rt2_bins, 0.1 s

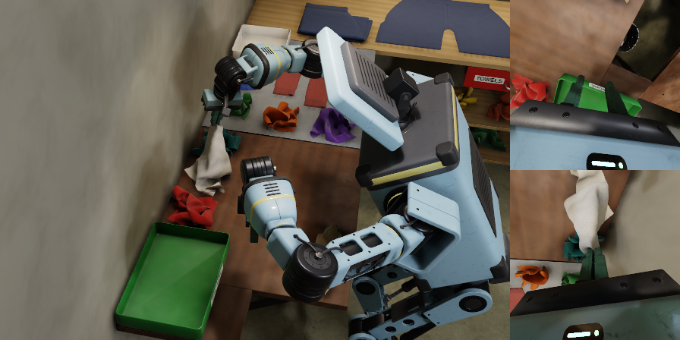R 653 -163 197, 26 -11 -96, 85 50 17, 2. L 450 238 170, 1 0 -100, -18 98 0, 39. Base. Camera 260 1348 1387, 13 -74 -67, -98 -20 3

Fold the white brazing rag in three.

0 122 130 139 131 125 123 255 128 128 128 128 128 128 164 128 128 128
